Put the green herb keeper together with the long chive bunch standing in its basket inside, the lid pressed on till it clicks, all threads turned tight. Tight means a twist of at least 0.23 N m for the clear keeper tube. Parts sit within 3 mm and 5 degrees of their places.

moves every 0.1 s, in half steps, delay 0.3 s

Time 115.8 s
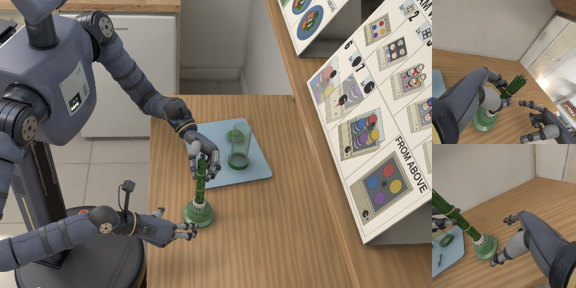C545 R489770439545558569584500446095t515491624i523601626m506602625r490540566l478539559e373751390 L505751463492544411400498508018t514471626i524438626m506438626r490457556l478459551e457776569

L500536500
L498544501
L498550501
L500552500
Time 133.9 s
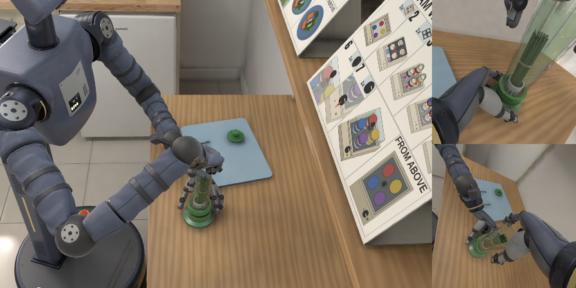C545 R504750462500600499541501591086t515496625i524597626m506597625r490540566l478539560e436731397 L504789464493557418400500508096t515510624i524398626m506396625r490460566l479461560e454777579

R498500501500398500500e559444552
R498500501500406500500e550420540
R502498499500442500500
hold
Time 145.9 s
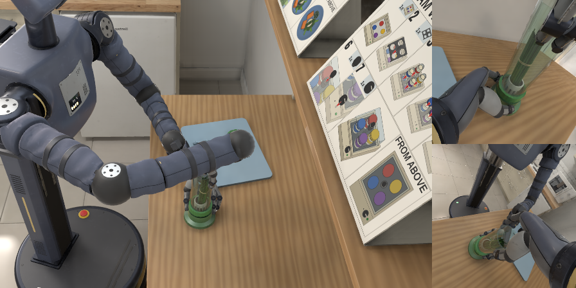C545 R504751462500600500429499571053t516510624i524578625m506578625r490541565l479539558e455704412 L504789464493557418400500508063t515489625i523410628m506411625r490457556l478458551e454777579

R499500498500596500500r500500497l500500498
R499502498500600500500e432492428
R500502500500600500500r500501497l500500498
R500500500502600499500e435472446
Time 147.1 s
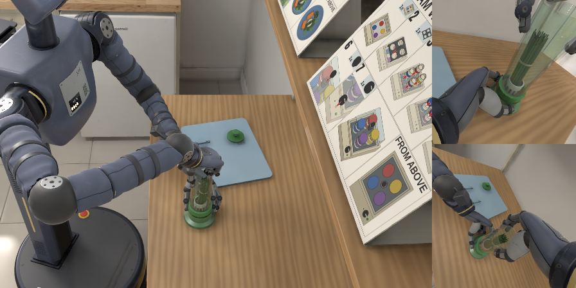C545 R505751462500600500574500567051t514511624i524577625m507578625r490542557l478541552e431689390 L504789464493557418400500508063t515488625i523409628m507411625r490457556l478458551e454777579

R500502500498590501500
R498502501497596502500
R500502500497600502500
R500502500497602502500e569488574
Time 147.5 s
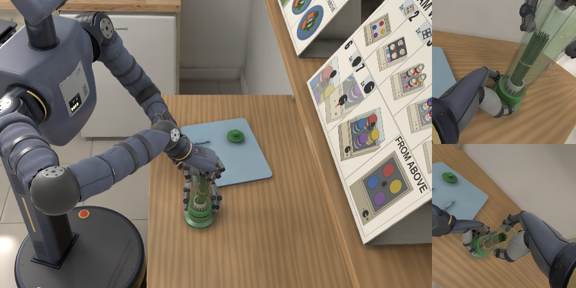C545 R504751462500600501598500518051t515512624i524577625m507579625r489543556l478542551e433686392 L504789464493558418400500508062t515489625i524410628m507411625r490457556l478458551e454777579

R498502501497602502500
R497502502497602502500e560496578 Lt504460489
R497502502500602503500e551498576
R498502501500600503500e540482577
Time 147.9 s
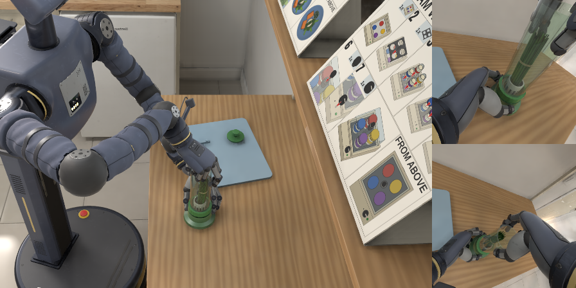C545 R505751461501600501586500449051t515511625i524577625m507578625r489543556l478542551e446684404 L504789464493558419400500508062t515489625i524410628m507411625r490457556l478458551e454777579

R498502501500600503500e534484576
R497502502500602503500e528488571
R497502502500602503500e522486565
R498502501500594503500e516490554
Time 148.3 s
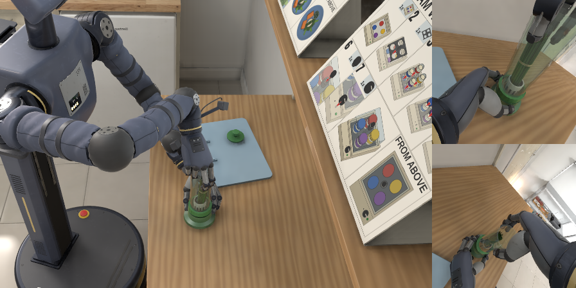C545 R505751461501600501528500404051t516511625i524578625m507578625r489543556l478542551e456682420 L504789464493558419400500508063t515489625i524410628m507411625r490457556l478458551e454777579

R500500503500558503500
R500500503501520502500
hold
R497500500500500500500
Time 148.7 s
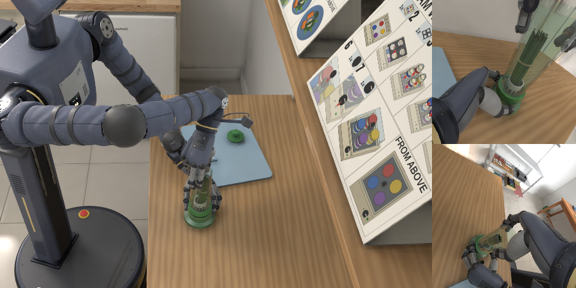C545 R504751461500600500456500410051t516511625i524577625m507578625r489543556l478542551e461679433 L504789464493558419400500508062t515489625i524410628m507411625r490457556l478458551e454777579

hold
hold
Rt501533493i498483497m499484496
Rt500511499i499494499m500494499
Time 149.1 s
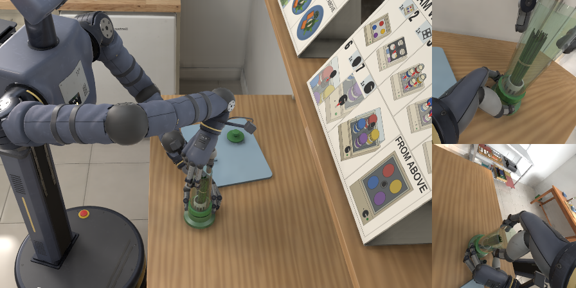C545 R504751461500600500448500415051t517511625i524577625m507578625r489543556l478542551e461679435 L504789464493558419400500508063t515489625i524410628m507411625r490457556l478458551e454777579

Rt500499500i500501500m500501500
Rt500498500i500502500m500502500 Lt505460489i498510501
Rt500498500i500503500m500503500
Rt500497500i500504500m500504500
R500500500t499492500i499511500m500510500r500498504l501498504
Rt499495500i499509500m500507500r500499504l500499503
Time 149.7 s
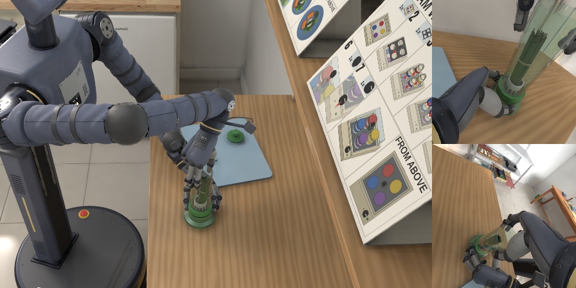C545 R504751462500600500448500415057t517508625i525580625m507580625r489543556l478542551e461679435 L504789464493558419400500508063t516488625i523409628m506411625r490457556l478458551e454777579

Rt499498500i499505500r500498507l501498506
Rt499501500l500499503
R500500500500492500500t499502500i500499500r500499505l500500503
R500500500500458500500r500500502l500500502e491480494
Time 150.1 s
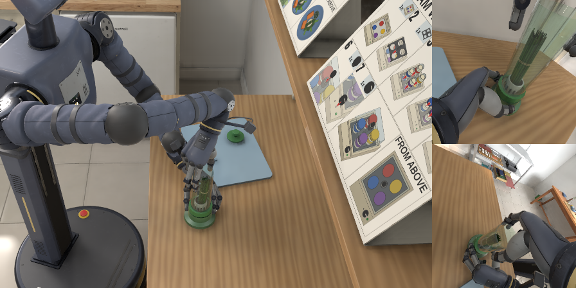C545 R504751462500600500448500414072t516502625i524590625m507589625r490541560l478540554e461679435 L504789464494558419400500508063t516488625i523409628m506411625r490457556l478458551e454777579

R500500500500422500500r500500502
R500498500500404500500
R500498500500400500500l501500501 Lt503460489i500511501
R500498500500400500500e465470451
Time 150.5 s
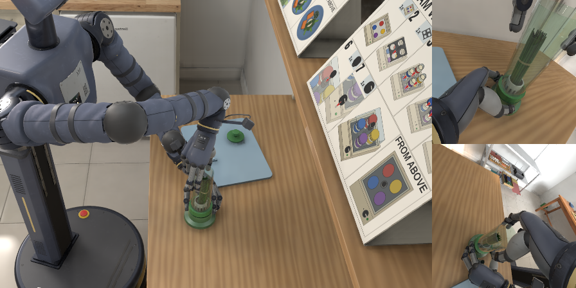C545 R504751462500600500467500405070t515504625i524589625m507589625r490540565l478540558e461678434 L505789464494558418400500508063t516488625i523409628m506411625r490457556l478458551e454777579

R498500501500402500500
R498500501500402500500
R499500498502400499500e449496424
R499500498502400499500
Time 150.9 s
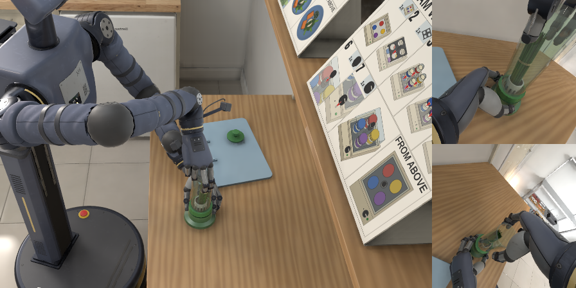C545 R505751462500600500540500408070t515504625i524589625m507589625r490540566l479539559e455672425 L505789464494558418400500508063t516488625i523409628m506411625r490457556l478458551e454777579

R499500498500402500500e442508426
R499500498500402500500
R500500497501404502500e446518438
R500500497503414500500e457512457
